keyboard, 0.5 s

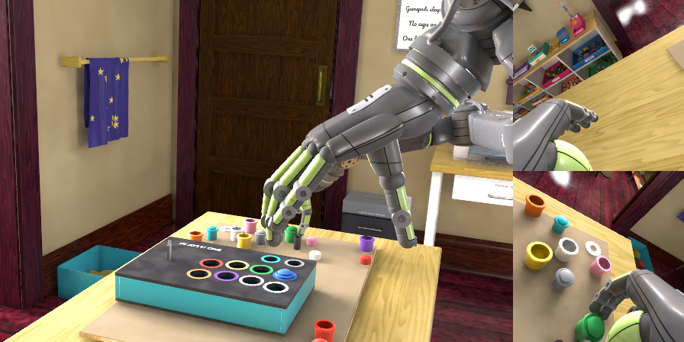R 102 420 1261, 0 100 -1, -77 0 64, 32, tips 15 23 125, 24 71 125, 6 70 125, -10 41 66, -21 39 59. L 85 168 502, 0 100 0, 100 0 -8, 96, tips 15 12 123, 21 -106 124, 4 -106 125, -13 -107 122, -28 -104 102. Base. Camera 461, 1 23 97, 100 -5 0

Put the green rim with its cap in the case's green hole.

R> f1 x18 thumb 0 7 -2 index 0 -3 -1 middle 0 -3 -2 ring 0 0 -1
